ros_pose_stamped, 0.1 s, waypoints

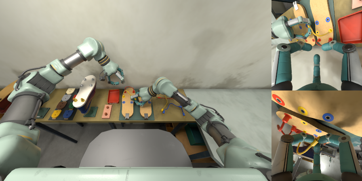R 468 13 65, 12 67 -73, -98 19 1, 12, tips 0 -16 133, 11 7 132, -11 7 132. L 526 92 179, -8 -47 -88, -24 87 -44, 29, tips 0 23 133, 19 -11 132, -20 -11 133. Base. Head 0 49. Camera 105 0 582, 66 0 -75, 0 -100 0
right_pose: {position: {x: 0.4683, y: 0.0130, z: 0.0650}, orientation: {x: -0.592, y: 0.717, z: 0.237, w: 0.281}}
right_gripper: {position: 0.0121}
right_thumb: {thumb_x: 0.0000, thumb_y: -0.0162, thumb_z: 0.1327}
right_index: {index_x: 0.0106, index_y: 0.0070, index_z: 0.1319}
right_middle: {middle_x: -0.0112, middle_y: 0.0069, middle_z: 0.1317}
left_pose: {position: {x: 0.5261, y: 0.0920, z: 0.1794}, orientation: {x: 0.109, y: -0.964, z: 0.234, w: 0.067}}
left_gripper: {position: 0.0289}
left_thumb: {thumb_x: 0.0000, thumb_y: 0.0226, thumb_z: 0.1328}
left_index: {index_x: 0.0194, index_y: -0.0110, index_z: 0.1321}
left_middle: {middle_x: -0.0196, middle_y: -0.0111, middle_z: 0.1325}
base: {forward: 0.0000, left: 0.0000, turn_left: 0.000}
head: {pan: 0.001, tilt: 0.849}

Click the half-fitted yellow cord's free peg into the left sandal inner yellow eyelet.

right_pose: {position: {x: 0.4775, y: 0.0154, z: 0.0782}, orientation: {x: -0.592, y: 0.718, z: 0.237, w: 0.279}}
right_gripper: {position: 0.0000}
right_thumb: {thumb_x: 0.0000, thumb_y: -0.0122, thumb_z: 0.1305}
right_index: {index_x: 0.0077, index_y: 0.0045, index_z: 0.1295}
right_middle: {middle_x: -0.0074, middle_y: 0.0036, middle_z: 0.1289}
left_pose: {position: {x: 0.5261, y: 0.0929, z: 0.1790}, orientation: {x: 0.109, y: -0.964, z: 0.234, w: 0.067}}
left_gripper: {position: 0.0294}
left_thumb: {thumb_x: 0.0000, thumb_y: 0.0228, thumb_z: 0.1319}
left_index: {index_x: 0.0199, index_y: -0.0111, index_z: 0.1316}
left_middle: {middle_x: -0.0193, middle_y: -0.0107, middle_z: 0.1317}
base: {forward: 0.0002, left: 0.0003, turn_left: 0.001}
head: {pan: 0.014, tilt: 0.841}
